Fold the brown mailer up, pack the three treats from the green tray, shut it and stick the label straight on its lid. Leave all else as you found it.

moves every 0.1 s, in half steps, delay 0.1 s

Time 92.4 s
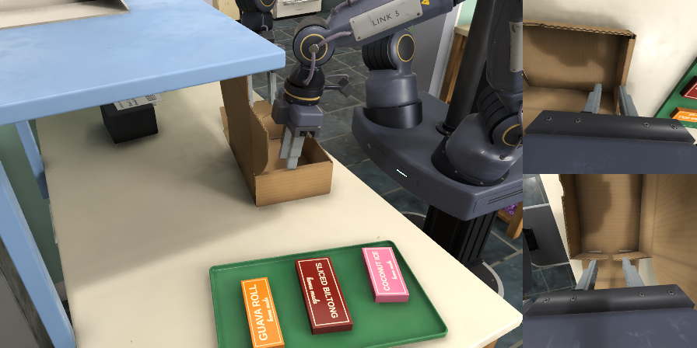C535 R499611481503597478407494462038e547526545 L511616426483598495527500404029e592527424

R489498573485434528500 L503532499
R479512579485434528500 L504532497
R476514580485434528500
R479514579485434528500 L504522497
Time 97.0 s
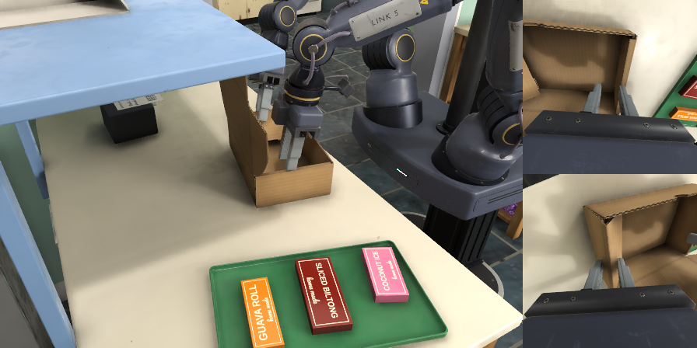C535 R498620476479588457525462411024e552524549 L511617426483598494527499404029e592527424

hold
hold
R501504498498500499503
hold
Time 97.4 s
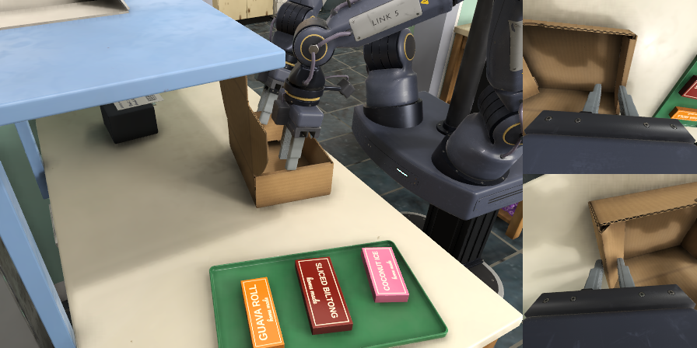C535 R498621475466589469526477406024e556522543 L511617426483598494527499404029e592527424

hold
R500500500500500500500 L500500500500500500500
hold
R501498503
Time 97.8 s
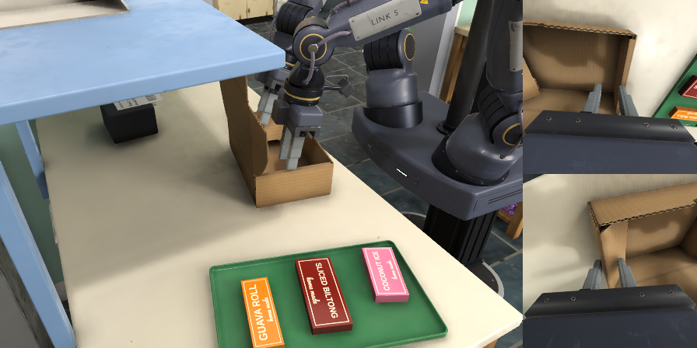C535 R498621475466589469526477406027e556522543 L511616425484598493527498404029e592527424

hold
hold
R501506498507502508497 L503508499
R499512497514504516496 L503514499
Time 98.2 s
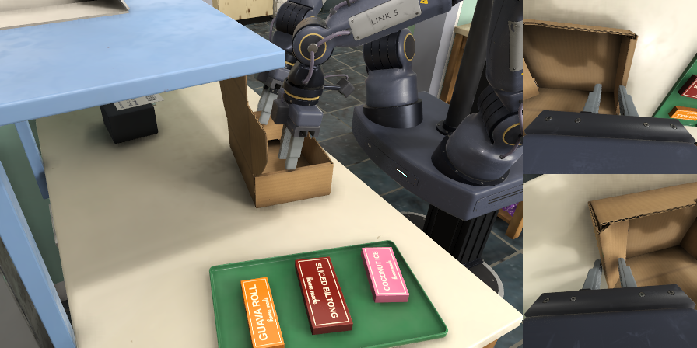C535 R498621475466589469526477406027e556522543 L511616425484598494527498404029e592527424

R500520496518504521508 L503514499
R499524497517502523490
R499532497517502524500
R500536500515502524500
